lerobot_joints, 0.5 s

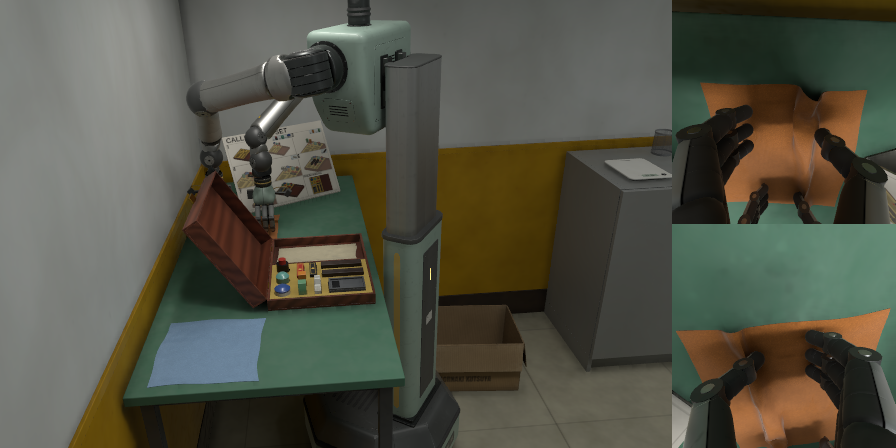R joints 72 5 -118 79 -56 -11 42, 439 8 19, -2 3 -100, -55 83 4, 46, tips 0 -32 145, 23 33 146, 0 32 146, -23 32 147. L joints 79 8 -124 62 -54 6 -89, 572 100 43, -1 1 -100, 53 -85 -1, 71, tips 0 45 145, 23 -44 147, 0 -44 147, -23 -44 146. Torso joints 890. Base. Camera -717 1428 858, 47 -77 -42, -86 -51 -4
{"right_j1.pos": 71.9, "right_j2.pos": 4.6, "right_j3.pos": -118.1, "right_j4.pos": 78.8, "right_j5.pos": -56.3, "right_j6.pos": -10.8, "right_j7.pos": 41.6, "right_grip.pos": 37, "right_thumb_x.pos": 0.0, "right_thumb_y.pos": -31.9, "right_thumb_z.pos": 144.5, "right_index_x.pos": 23.0, "right_index_y.pos": 32.5, "right_index_z.pos": 146.3, "right_middle_x.pos": 0.0, "right_middle_y.pos": 32.2, "right_middle_z.pos": 146.4, "right_ring_x.pos": -23.0, "right_ring_y.pos": 32.3, "right_ring_z.pos": 146.5, "left_j1.pos": 78.8, "left_j2.pos": 8.3, "left_j3.pos": -124.1, "left_j4.pos": 61.9, "left_j5.pos": -53.9, "left_j6.pos": 5.7, "left_j7.pos": -89.0, "left_grip.pos": 56, "left_thumb_x.pos": 0.0, "left_thumb_y.pos": 45.2, "left_thumb_z.pos": 144.9, "left_index_x.pos": 23.0, "left_index_y.pos": -43.6, "left_index_z.pos": 146.7, "left_middle_x.pos": 0.0, "left_middle_y.pos": -43.6, "left_middle_z.pos": 146.9, "left_ring_x.pos": -23.0, "left_ring_y.pos": -43.6, "left_ring_z.pos": 146.5, "t1.pos": 889.7, "forward.pos": 0.0, "left.pos": 0.0, "turn_left.pos": 0.0}

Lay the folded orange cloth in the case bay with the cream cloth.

{"right_j1.pos": 71.4, "right_j2.pos": 4.3, "right_j3.pos": -118.3, "right_j4.pos": 77.8, "right_j5.pos": -55.8, "right_j6.pos": -10.6, "right_j7.pos": 40.9, "right_grip.pos": 40, "right_thumb_x.pos": 0.0, "right_thumb_y.pos": -34.7, "right_thumb_z.pos": 145.4, "right_index_x.pos": 23.0, "right_index_y.pos": 31.7, "right_index_z.pos": 146.4, "right_middle_x.pos": 0.0, "right_middle_y.pos": 31.8, "right_middle_z.pos": 146.5, "right_ring_x.pos": -23.0, "right_ring_y.pos": 31.4, "right_ring_z.pos": 146.7, "left_j1.pos": 78.7, "left_j2.pos": 8.1, "left_j3.pos": -124.1, "left_j4.pos": 61.5, "left_j5.pos": -53.9, "left_j6.pos": 6.0, "left_j7.pos": -89.2, "left_grip.pos": 57, "left_thumb_x.pos": 0.0, "left_thumb_y.pos": 45.7, "left_thumb_z.pos": 144.9, "left_index_x.pos": 23.0, "left_index_y.pos": -43.4, "left_index_z.pos": 146.6, "left_middle_x.pos": 0.0, "left_middle_y.pos": -43.5, "left_middle_z.pos": 146.7, "left_ring_x.pos": -23.0, "left_ring_y.pos": -44.0, "left_ring_z.pos": 147.0, "t1.pos": 889.5, "forward.pos": 0.2, "left.pos": -0.1, "turn_left.pos": 0.0}
